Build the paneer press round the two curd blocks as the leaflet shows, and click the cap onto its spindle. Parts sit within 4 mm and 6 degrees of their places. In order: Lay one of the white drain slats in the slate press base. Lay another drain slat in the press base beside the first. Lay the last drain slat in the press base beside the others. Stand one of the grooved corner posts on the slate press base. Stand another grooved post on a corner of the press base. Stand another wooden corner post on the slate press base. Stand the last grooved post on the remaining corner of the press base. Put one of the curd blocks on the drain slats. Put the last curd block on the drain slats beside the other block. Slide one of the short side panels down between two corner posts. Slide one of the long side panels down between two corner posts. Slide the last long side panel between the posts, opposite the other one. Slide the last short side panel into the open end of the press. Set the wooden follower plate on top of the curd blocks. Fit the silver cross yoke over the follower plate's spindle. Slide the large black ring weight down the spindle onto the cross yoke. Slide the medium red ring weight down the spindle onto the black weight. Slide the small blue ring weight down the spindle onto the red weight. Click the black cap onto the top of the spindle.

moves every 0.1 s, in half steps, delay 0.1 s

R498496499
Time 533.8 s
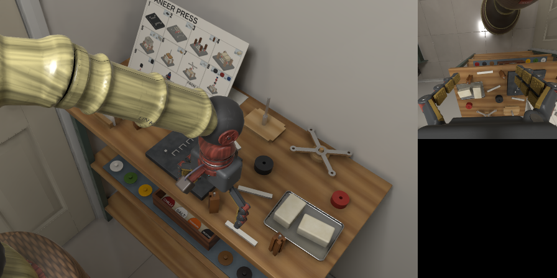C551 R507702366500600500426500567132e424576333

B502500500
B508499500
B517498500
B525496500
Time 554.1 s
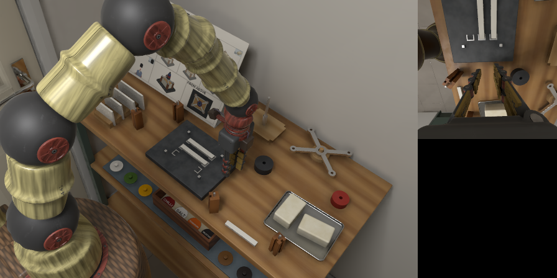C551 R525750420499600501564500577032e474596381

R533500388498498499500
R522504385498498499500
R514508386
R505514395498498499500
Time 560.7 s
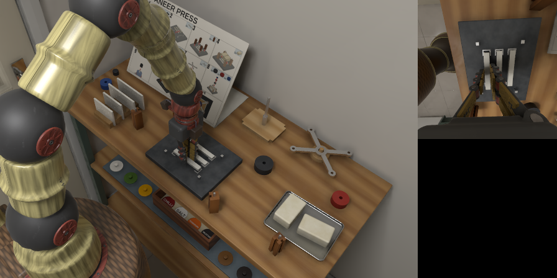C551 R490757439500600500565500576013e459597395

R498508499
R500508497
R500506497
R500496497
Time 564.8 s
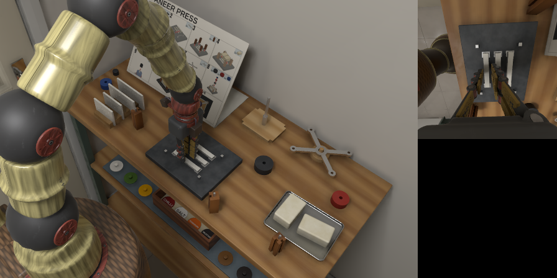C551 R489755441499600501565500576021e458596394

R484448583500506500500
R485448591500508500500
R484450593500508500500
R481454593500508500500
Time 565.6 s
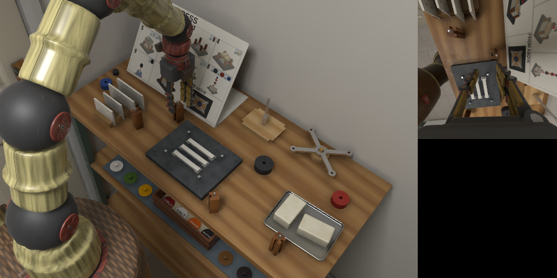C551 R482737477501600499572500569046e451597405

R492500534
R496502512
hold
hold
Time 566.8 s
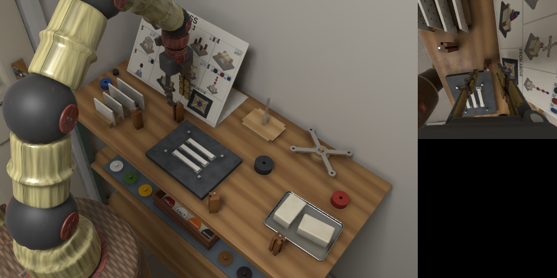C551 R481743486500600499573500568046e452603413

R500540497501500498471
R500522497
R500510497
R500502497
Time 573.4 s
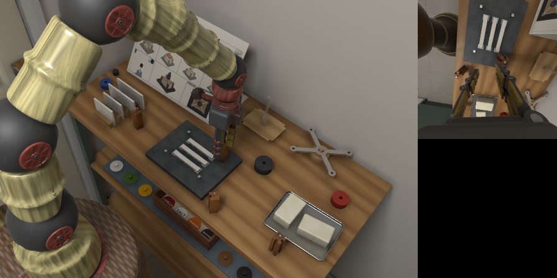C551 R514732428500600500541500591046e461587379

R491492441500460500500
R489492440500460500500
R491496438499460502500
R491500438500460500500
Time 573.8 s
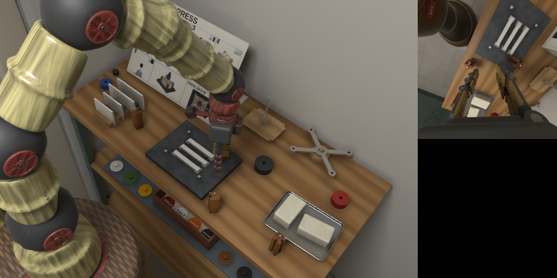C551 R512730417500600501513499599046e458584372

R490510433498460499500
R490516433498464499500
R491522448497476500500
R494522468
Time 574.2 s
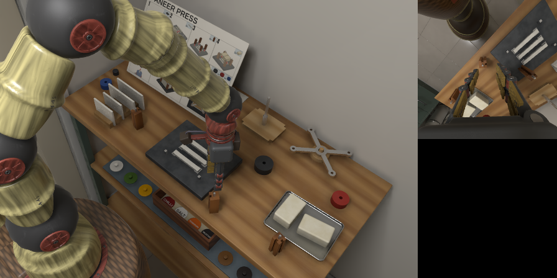C551 R510733404500600500486500599046e455583366

R498516486500496500500
R499506494500500500500
hold
hold
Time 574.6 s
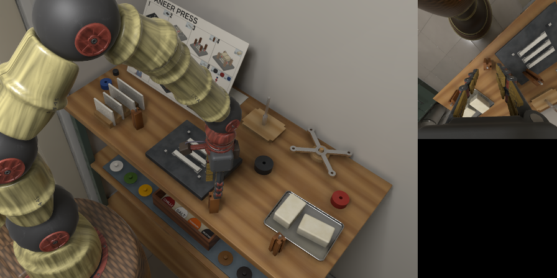C551 R510736401500600500484500599046e457584366

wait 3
R498498499
hold
hold
R498496499
hold
R498506499
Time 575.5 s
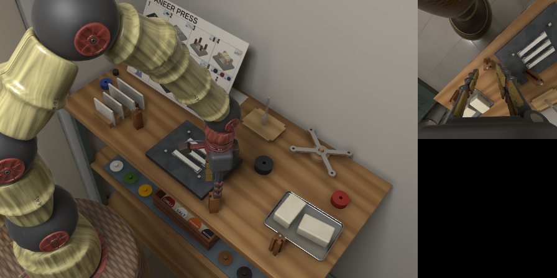C551 R510736401500600500484500599046e457584366

R500526497
R500546497
R500558497
R498556499
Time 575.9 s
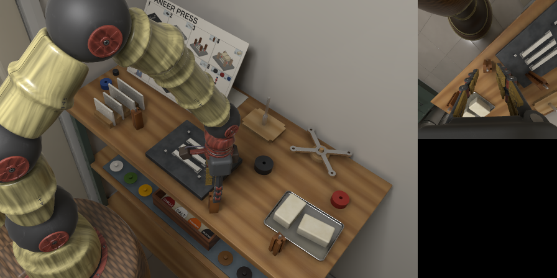C551 R510743401499600500484500599046e460586368

R498546499501498498500
R498530499501498498472
R498518496
R500508497
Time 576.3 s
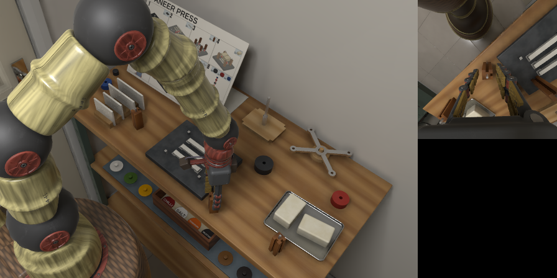C551 R510752401499600500483500599046e467591372

hold
hold
hold
hold
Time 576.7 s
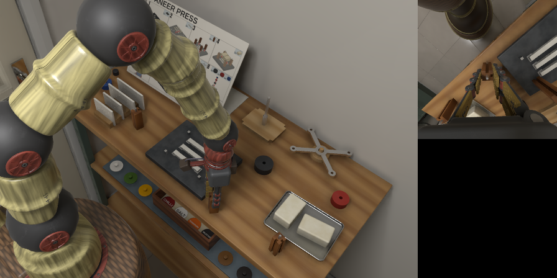C551 R510753401500600500483500599026e468592373

hold
hold
R497482500500500500490
R495466506500506500500
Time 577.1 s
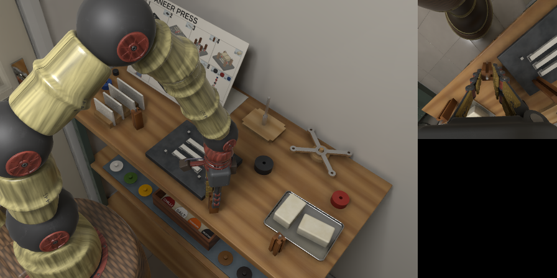C551 R510752401500600500483500599025e467592373

R489454522500526500500
R480456537500548500500
R475460548500562500500
R474468553500568500500
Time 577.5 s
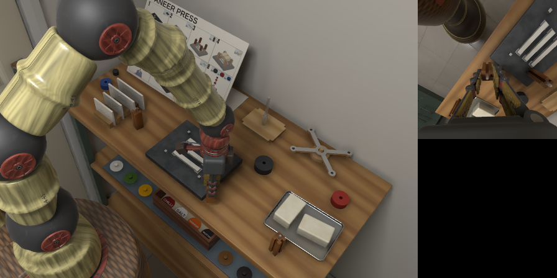C551 R507745407500600500506500600025e462588372

R473474554502570501500
R471480553502568501500
R472488552502560501500
R476500547502548501500
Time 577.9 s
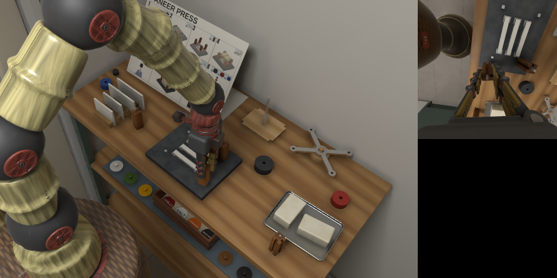C551 R502740418501600499552500586025e457586375

R486512529502528501500
R493516512
R498512499
hold
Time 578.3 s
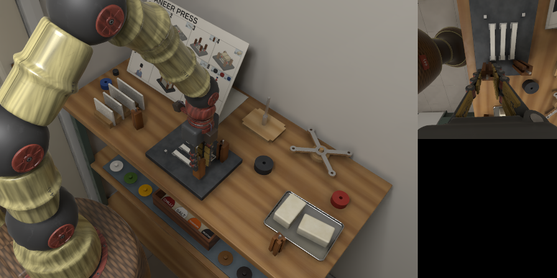C551 R499743424500600500565500576025e457588379

hold
hold
hold
R501502498500502500500
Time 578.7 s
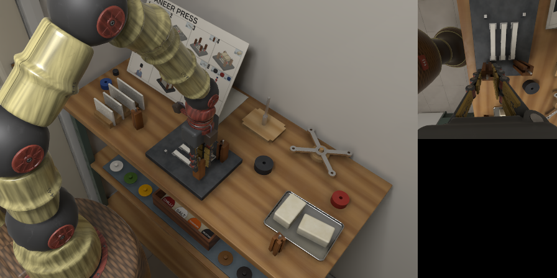C551 R499743424500600500565500576025e457588379

R500506497
R500510497
R500510497
R500508497
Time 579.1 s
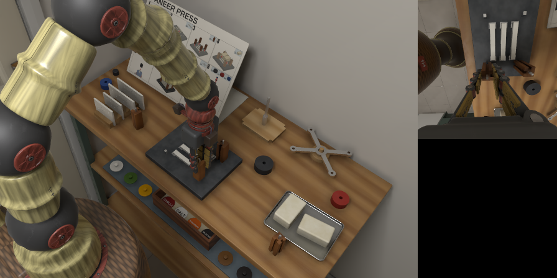C551 R499745424500600500566500575025e458589380

R500508497
R500508497
R500510497
R500506497
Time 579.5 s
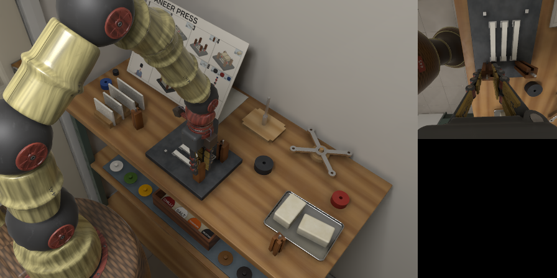C551 R499748424500600500566500575025e459590381

hold
hold
R500496497
hold
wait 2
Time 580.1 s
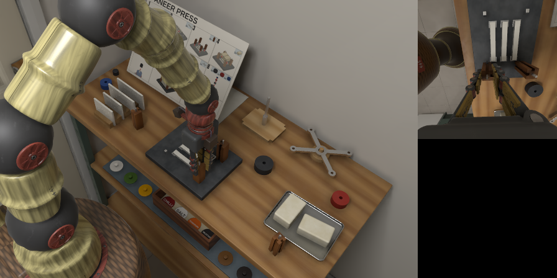C551 R499748424500600500566500575025e460591382

R500498497500500500511
hold
hold
hold
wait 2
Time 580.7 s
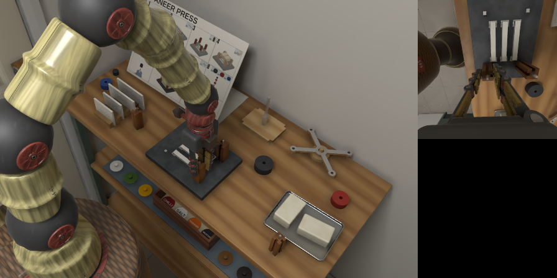C551 R499748424500600500566500575036e460591382

hold
hold
R500480497
R500464497
R501452496
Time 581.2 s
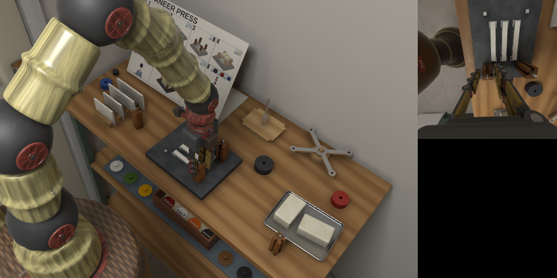C551 R499746424500600500566500575036e459590381

R505456486500500500510
R525462473500492500500
R542470456499482502500
R562476439499464502500
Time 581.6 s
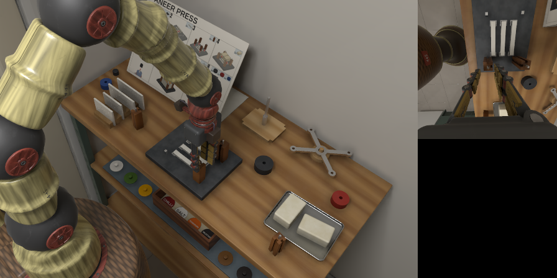C551 R502738421501600500563500578036e456586376

R574480426500448500500
R578484421500436500500
R575486421498432499500
R572488426498430499500
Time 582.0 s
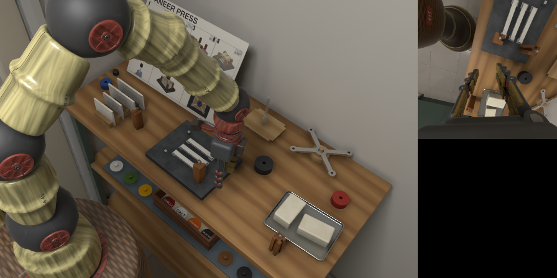C551 R517735406499600501530500595046e460585369

R569490429500430497500
R569492429500430497500
R570494428498430499500
R576496424498430499500
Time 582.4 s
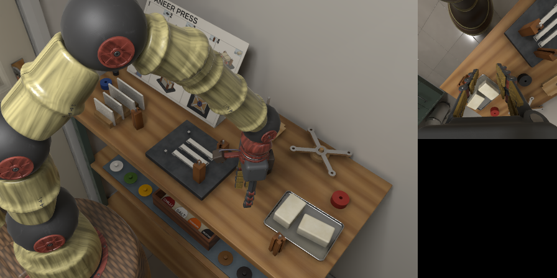C551 R531733392499600501482499598046e466586363

R578500421498432499500
R573502424500444497500
R563506435498458496500
R544510453498478496500
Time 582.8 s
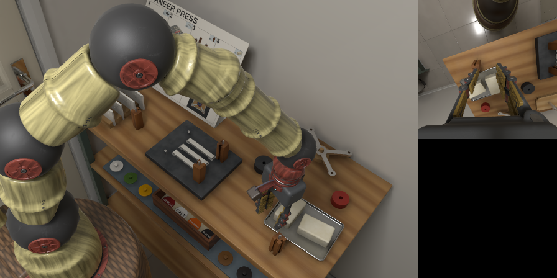C551 R547734376499600501442498582046e475589358

R526512472
R509506487
R501502496498500499500
hold
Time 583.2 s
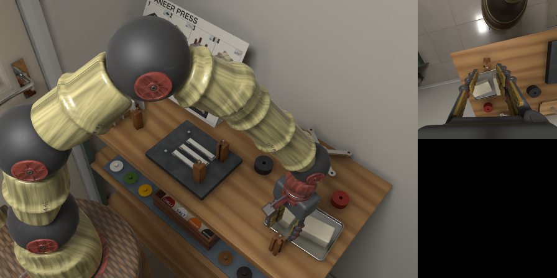C551 R552736371500600500437499578046e480591356

hold
hold
R497496500
R496496502
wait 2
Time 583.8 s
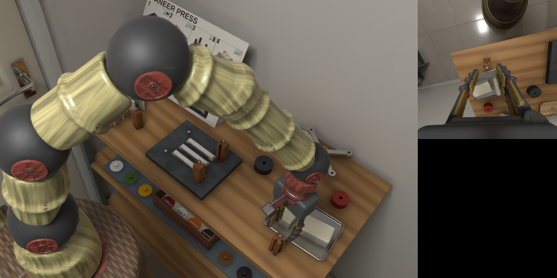C551 R552736371500600500437500578046e480591356

R497496500
hold
R497500500
R497516498
R497534498
R498550496
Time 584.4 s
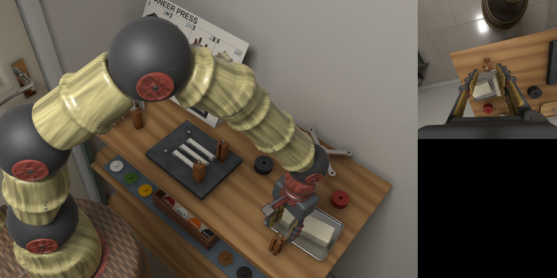C551 R552739371500600500437500578046e481592356

R497558498
R495554496
R496540499498500499471
R497522500
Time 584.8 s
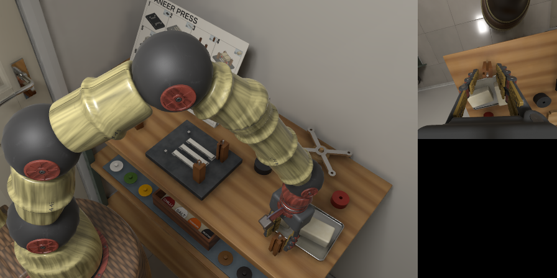C551 R552750370499600500437500578046e487598357

R497510500
R496504499
hold
hold
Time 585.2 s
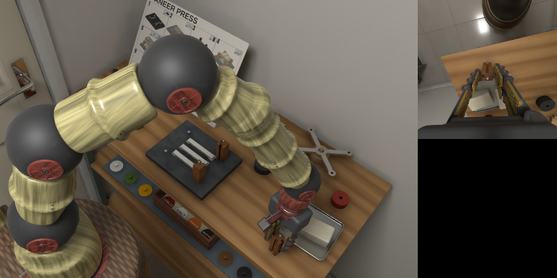C551 R551753371500600499437500578033e489600358

hold
hold
hold
R496478502
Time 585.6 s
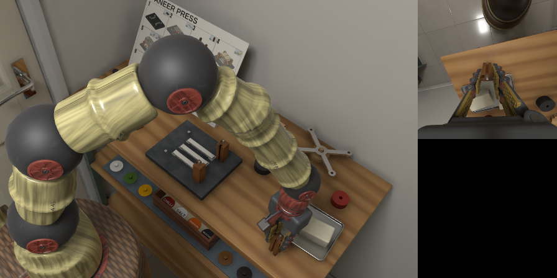C551 R552753371500600499437500578025e489600358

R494460508
R482438524
R468430544
R455428564500498500500
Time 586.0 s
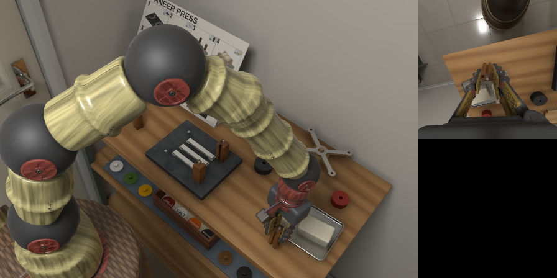C551 R550745374500600499437501578025e485596358

R446436577500496503500
R443446585500494503500
R443454587502494501500
R442460589502494501500
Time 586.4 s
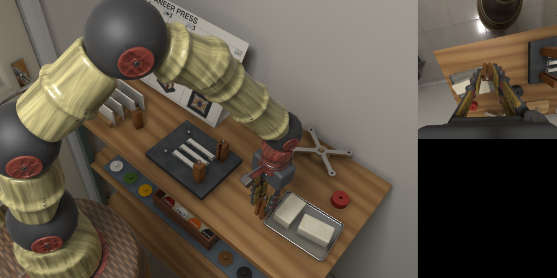C551 R539733390500600499435501576025e473588363

R438466591502494501500
R435472592502494501500
R435476592502494501500
R439480594502494501500
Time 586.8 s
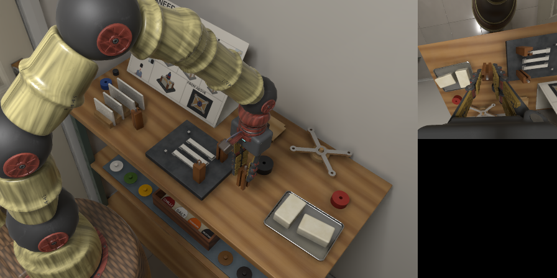C551 R527727408501600499432502573025e463585368

R439486594503494502500
R437492595503494502500
R439496594503494502500
R439502594502494501500
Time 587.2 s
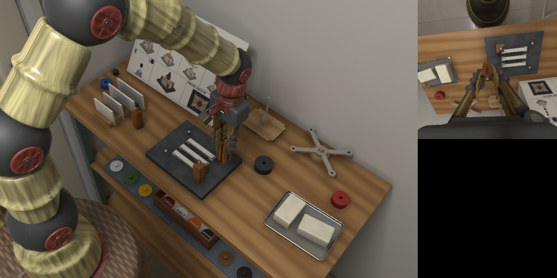C551 R515725428501600499429501570025e458584374

R437508593502494501500
R437516593502494501500
R438522591
R442532589502496501500
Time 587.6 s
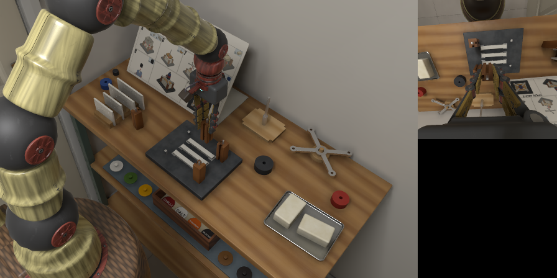C551 R502727447501600499426501567025e455587384

R446540584502496501500
R454552570503496502500
R463558554
R480550530
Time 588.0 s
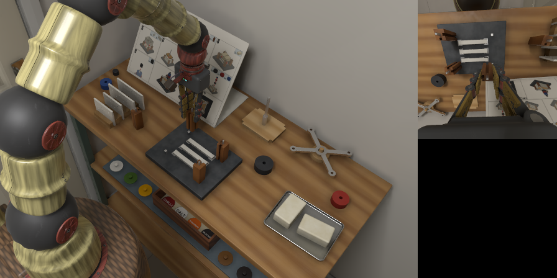C551 R492737464500600499424501565025e455593396

R492536511503500500500
R500518500
hold
hold
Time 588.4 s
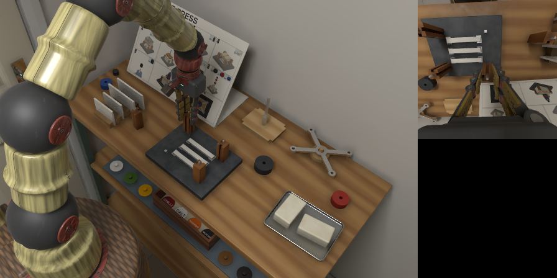C551 R490743467500600500424500565025e456598402

hold
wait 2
R501498496
hold
hold
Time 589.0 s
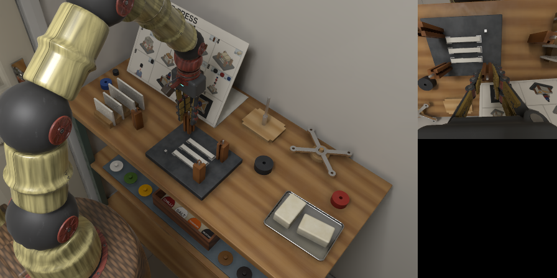C551 R490744467500600500424500565025e456598402

hold
R501498496
R500502497
R498508496
R498508496
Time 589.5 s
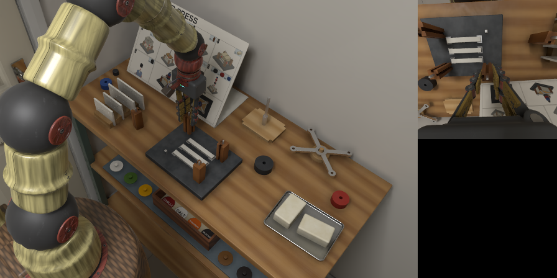C551 R490744467500600500424500565025e456598403

R500508497
R500508497
R500510497
R500508497
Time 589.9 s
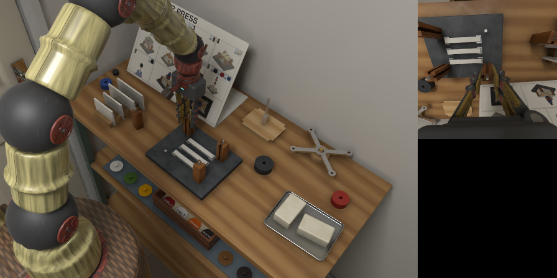C551 R490747466500600500424500565025e456599404

R501506496
R501502496
hold
hold
